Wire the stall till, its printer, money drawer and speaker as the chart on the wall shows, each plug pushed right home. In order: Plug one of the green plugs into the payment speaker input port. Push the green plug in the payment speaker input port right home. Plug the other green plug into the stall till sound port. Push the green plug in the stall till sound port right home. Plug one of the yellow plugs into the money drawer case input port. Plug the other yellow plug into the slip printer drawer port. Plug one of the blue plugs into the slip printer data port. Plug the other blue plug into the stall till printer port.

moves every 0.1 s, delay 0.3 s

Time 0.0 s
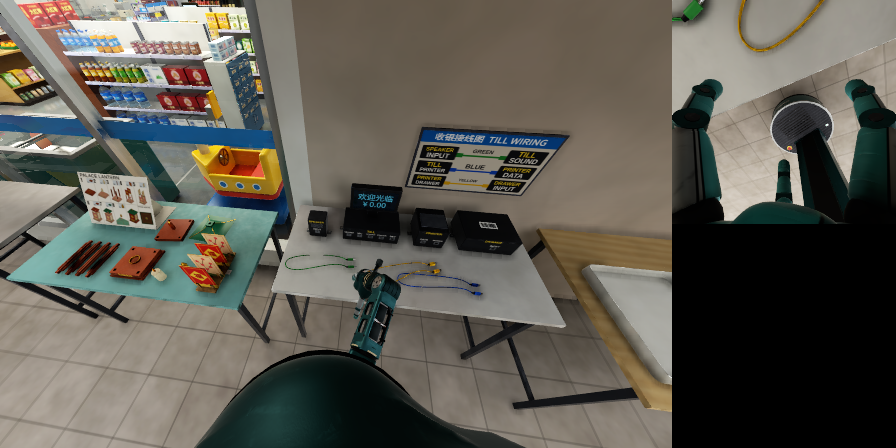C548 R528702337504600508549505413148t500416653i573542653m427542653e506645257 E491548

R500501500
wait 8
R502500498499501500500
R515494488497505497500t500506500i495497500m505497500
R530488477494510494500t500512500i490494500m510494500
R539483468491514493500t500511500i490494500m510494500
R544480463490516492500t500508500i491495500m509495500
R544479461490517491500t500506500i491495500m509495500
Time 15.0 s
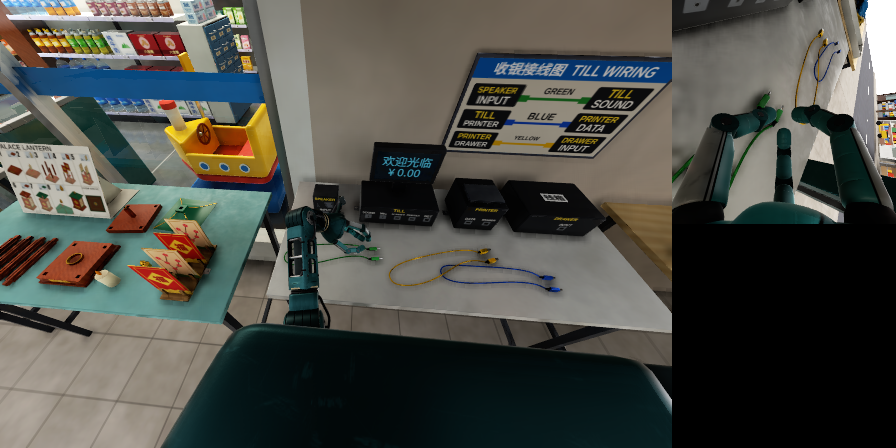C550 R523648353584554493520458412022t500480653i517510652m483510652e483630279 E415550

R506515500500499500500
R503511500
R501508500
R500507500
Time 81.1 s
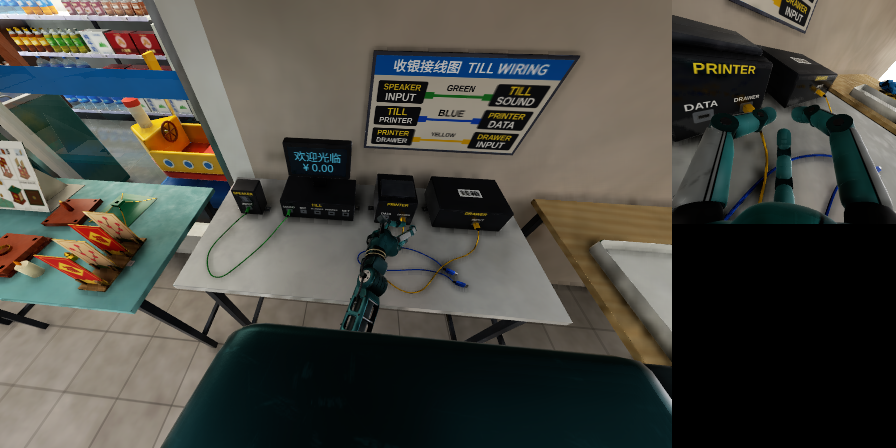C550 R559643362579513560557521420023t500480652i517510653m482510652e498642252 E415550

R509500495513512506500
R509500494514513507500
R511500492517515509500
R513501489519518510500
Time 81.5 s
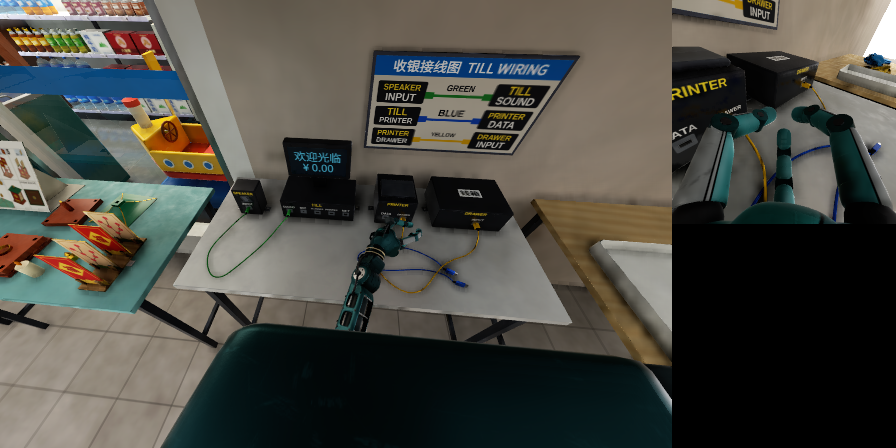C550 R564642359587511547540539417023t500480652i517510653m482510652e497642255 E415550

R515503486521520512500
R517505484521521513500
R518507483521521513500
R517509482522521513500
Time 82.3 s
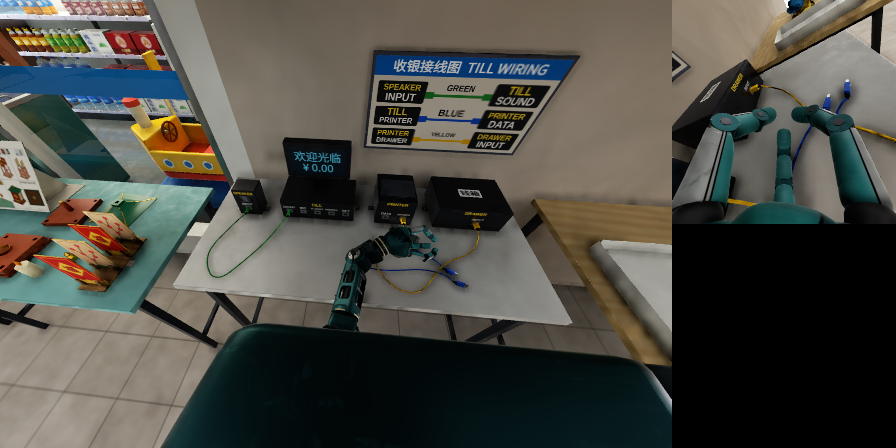C550 R576645346596527505479585452023t500480652i517510653m482510652e499634271 E415550

R512511484519520510500
R511509486516517508500
R508506490511512506500
R505504494506507504500
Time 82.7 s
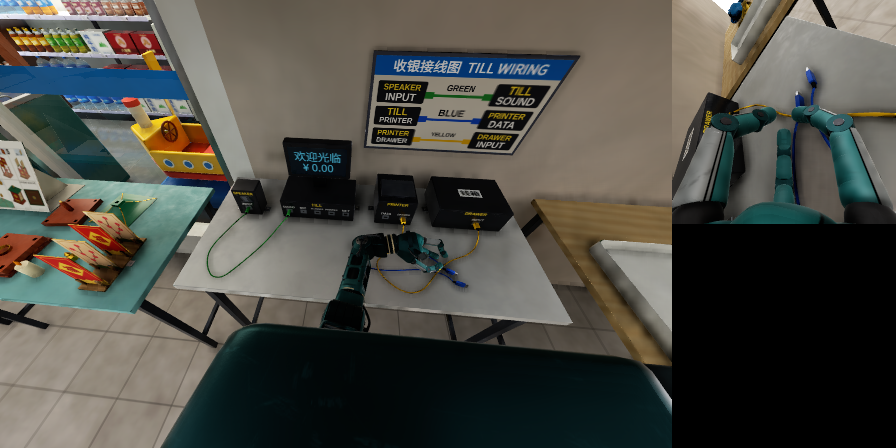C550 R582651337589544486455589492023t500480652i517510653m482510652e503625282 E415550

R502502497503504502500
hold
hold
hold
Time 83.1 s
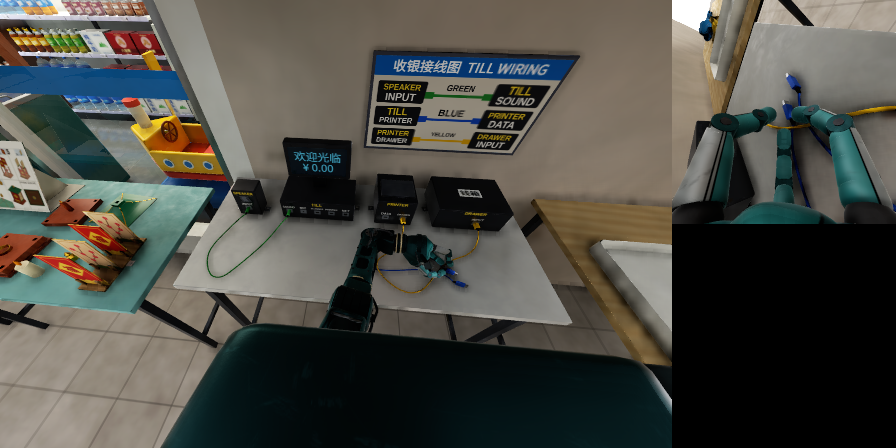C550 R584653333583552480449585512023t500480652i517510653m482510652e507619287 E415550

R508503492500495502500
R516505482500491504500
R520506474500489504500
R521505473500488503500
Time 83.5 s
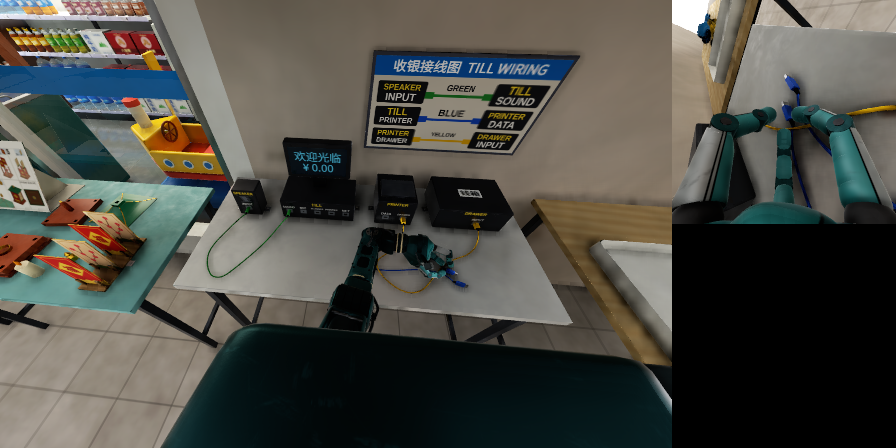C550 R585653333582553480448585513023t500480652i517510653m482510652e507618287 E415550

R516508480500491502500
R510512491500495501500t500502500i498499500m502499500
R505510499t500502499i496498498m503498499
R502507501t500507497i490494495m509495496
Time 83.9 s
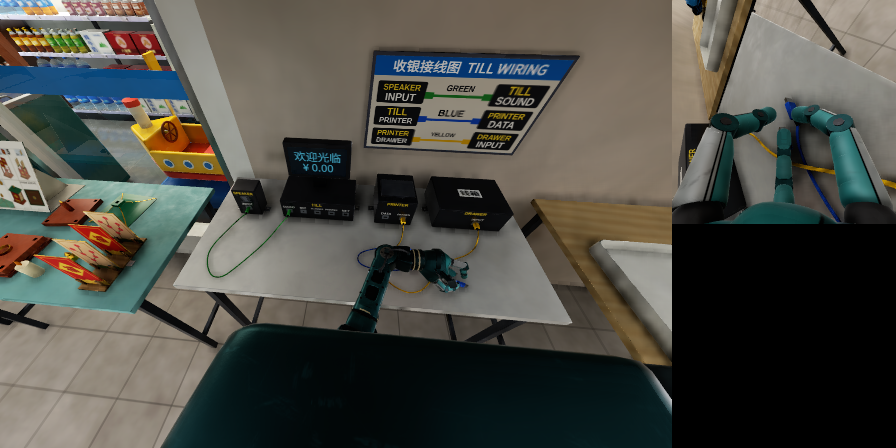C550 R593655323581558493442581504023t500480652i517510653m482510652e507632270 E415550

R501503501t500504500i497498500m503498500
R501502501t500503499i495497498m505497498
Rt500510495i486492491m515492491
R500502501t500514492i481489487m520489487
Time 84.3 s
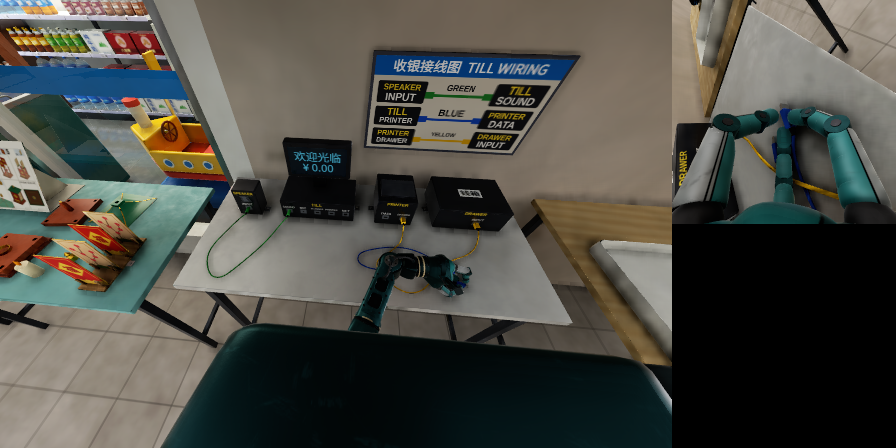C550 R595659322581559496441581502012t500485651i511507650m487507651e507634266 E415550

R500502501t500514493i479488486m521488486
R500503500t500510495i477487484m523487484
Rt500509495
R500501500i477487483
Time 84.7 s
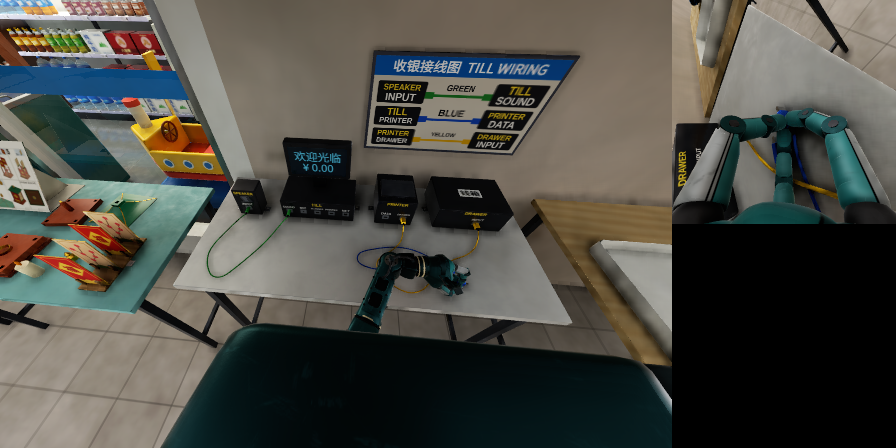C550 R595659322581559496441581502002t500495646i510506650m489506650e508634267 E415550

R500499500m523487484
R500496500
R500490500t500509495
R500485500
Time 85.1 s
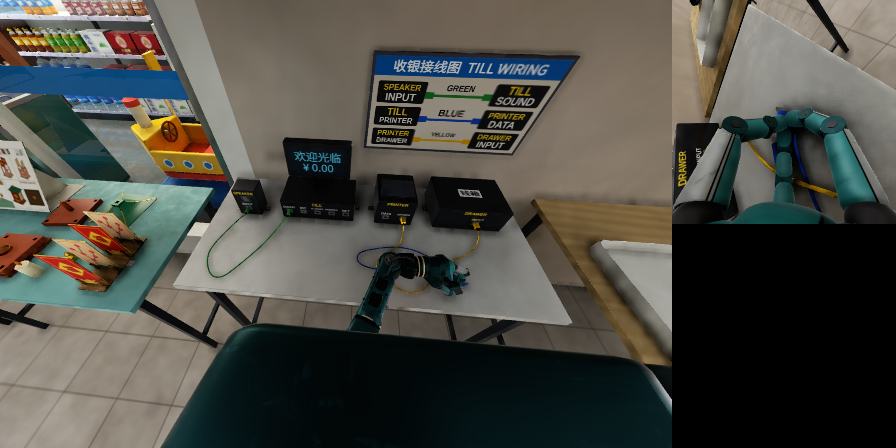C550 R595659323581559496441581502001t500496646i509505650m490506650e508634267 E415550

R500486500
R500490500
R500495500t500509494
hold
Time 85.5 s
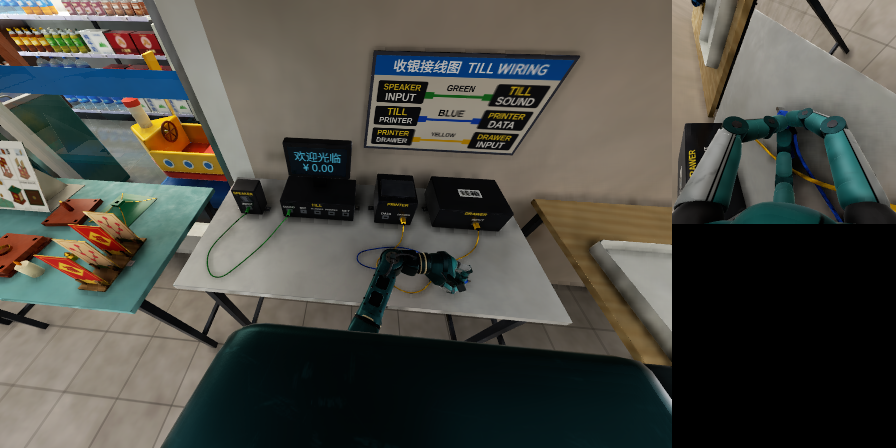C550 R595654322581559496441581502001t500496647i509505650m490506650e508634267 E415550

hold
R484501486498498498500
R467502472496496497500
R457502466495495496500
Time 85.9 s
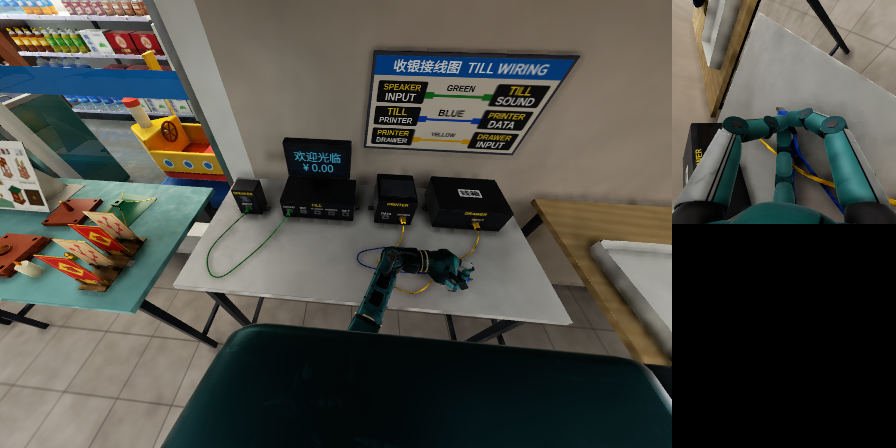C550 R595652322581559496441581502001t500496647i509505650m490506650e508634267 E415550

R452500467494495495500
R447500474493494494500
R444500483491492494500
R442499492490491493500
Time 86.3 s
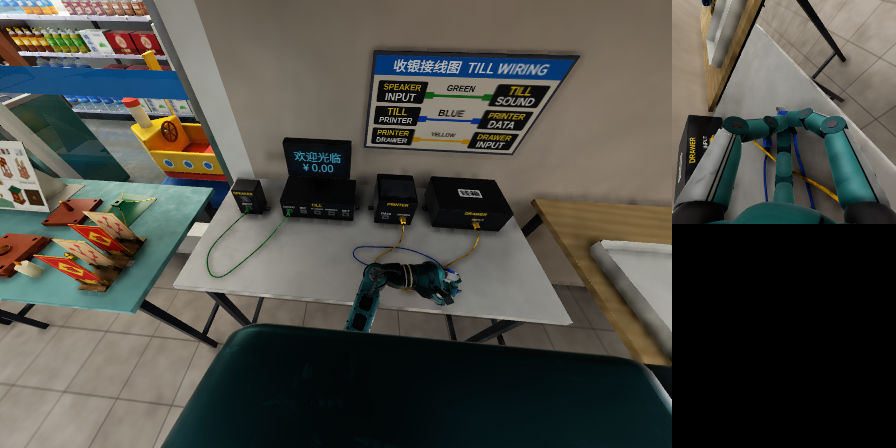C550 R581652312584555497445583494001t500496647i509505650m490506650e499642254 E415550

R442498499489490492500
R442497507488489491500
R444496515487488490500
R448495524485486489500
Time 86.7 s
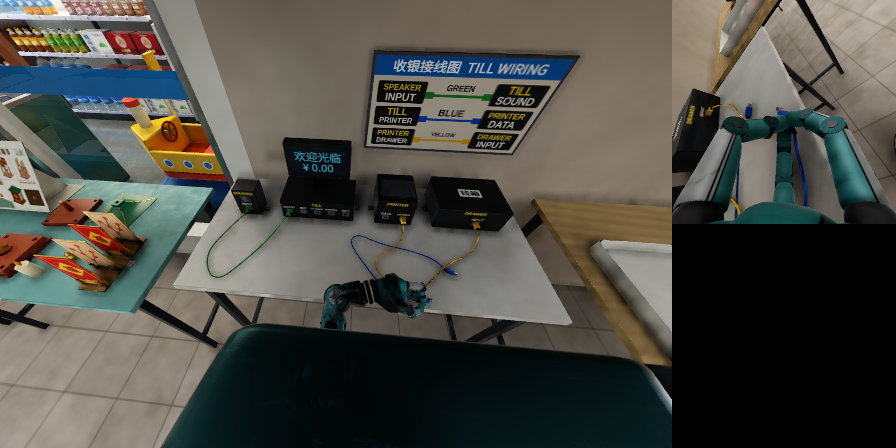C550 R557650306589546502456586476001t500496647i509505650m490506650e489646237 E415550

R454493533483485488500
R464492543481483487500
R475491550480481486500
R490490554481479484500
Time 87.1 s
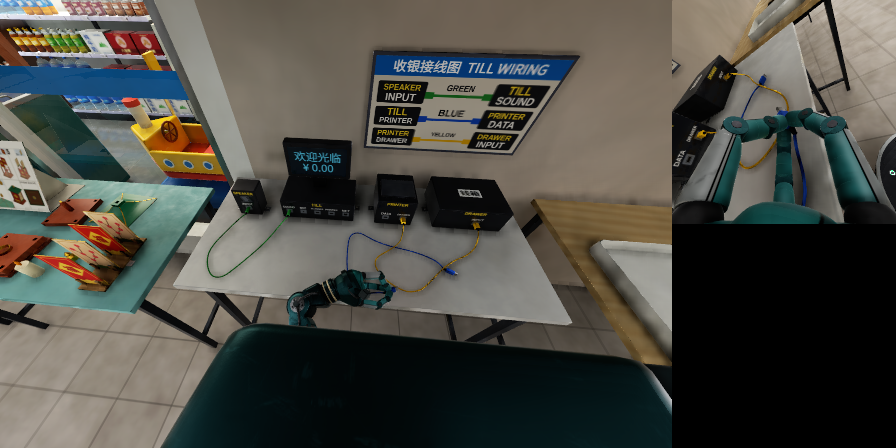C550 R534647314594533511476584452001t500496647i509505650m490506650e486647233 E415550

R502489555481478482500i477487483
R514489552483477481500
R521490547485476481500
R522496536485478483500
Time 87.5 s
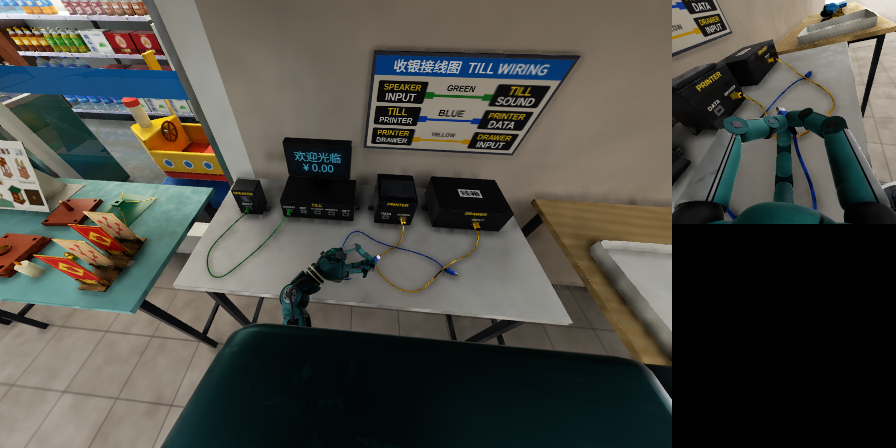C550 R526643336594518530511568427001t500496647i509505650m490506650e484646240 E415550

R520503525486481486500
R516508516487484490500
R513510512487486493500
R511509510489488493500
